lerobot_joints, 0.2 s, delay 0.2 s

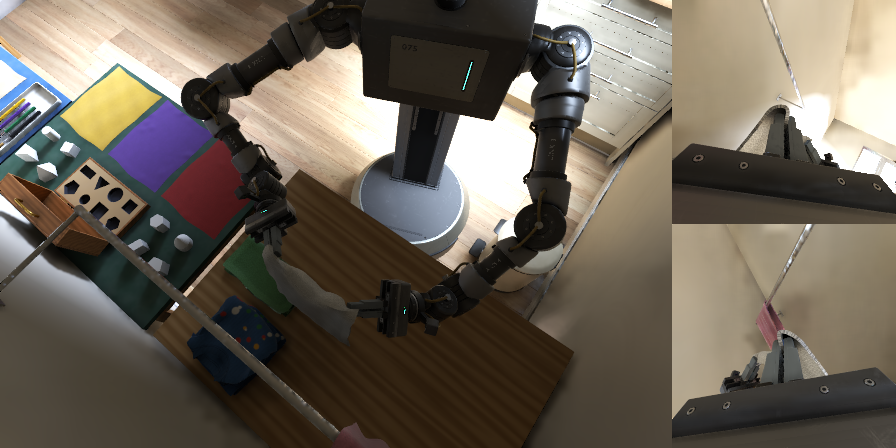R joints 71 52 -104 109 54 -12 -101, 647 -225 1148, 79 47 38, 59 -76 -27, 3. L joints 73 11 -109 54 60 18 -53, 715 -31 1139, 36 -78 51, -90 -16 40, 3. Torso joints 737. Base. Camera 841 38 1949, -33 -18 -93, -29 95 -8
{"right_j1.pos": 70.9, "right_j2.pos": 52.5, "right_j3.pos": -103.6, "right_j4.pos": 109.1, "right_j5.pos": 53.7, "right_j6.pos": -12.0, "right_j7.pos": -100.6, "right_grip.pos": 3, "left_j1.pos": 73.0, "left_j2.pos": 11.1, "left_j3.pos": -109.2, "left_j4.pos": 53.8, "left_j5.pos": 59.6, "left_j6.pos": 17.5, "left_j7.pos": -53.0, "left_grip.pos": 3, "t1.pos": 737.3, "forward.pos": 0.0, "left.pos": 0.0, "turn_left.pos": 0.0}

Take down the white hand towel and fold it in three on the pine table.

{"right_j1.pos": 74.2, "right_j2.pos": 55.0, "right_j3.pos": -102.7, "right_j4.pos": 116.0, "right_j5.pos": 47.3, "right_j6.pos": -21.3, "right_j7.pos": -94.5, "right_grip.pos": 3, "left_j1.pos": 79.9, "left_j2.pos": 17.7, "left_j3.pos": -112.7, "left_j4.pos": 69.5, "left_j5.pos": 51.6, "left_j6.pos": 7.8, "left_j7.pos": -52.6, "left_grip.pos": 3, "t1.pos": 737.4, "forward.pos": 0.1, "left.pos": 0.0, "turn_left.pos": 0.0}
